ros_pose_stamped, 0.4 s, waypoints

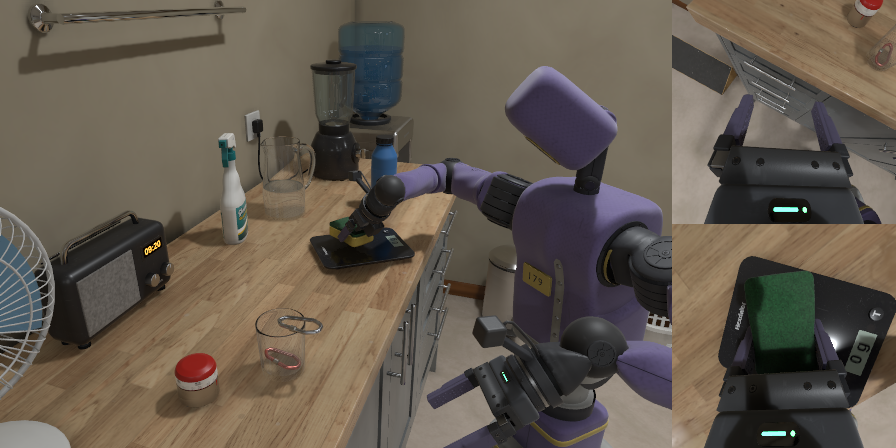R 250 -438 967, 16 -62 -77, -97 -25 0, 59. L 449 197 1035, 79 -30 -54, -36 -93 0, 68. Camera 743 546 1475, -38 -83 -40, -91 42 -1
right_pose: {position: {x: 0.2496, y: -0.4380, z: 0.9665}, orientation: {x: 0.742, y: -0.578, z: 0.269, w: 0.207}}
right_gripper: {position: 0.0589}
left_pose: {position: {x: 0.4492, y: 0.1974, z: 1.0352}, orientation: {x: 0.863, y: -0.160, z: 0.472, w: 0.088}}
left_gripper: {position: 0.0680}

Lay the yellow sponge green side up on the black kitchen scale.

right_pose: {position: {x: 0.2500, y: -0.4380, z: 0.9514}, orientation: {x: 0.742, y: -0.578, z: 0.270, w: 0.207}}
right_gripper: {position: 0.0573}
left_pose: {position: {x: 0.4492, y: 0.1975, z: 1.0351}, orientation: {x: 0.861, y: -0.167, z: 0.471, w: 0.093}}
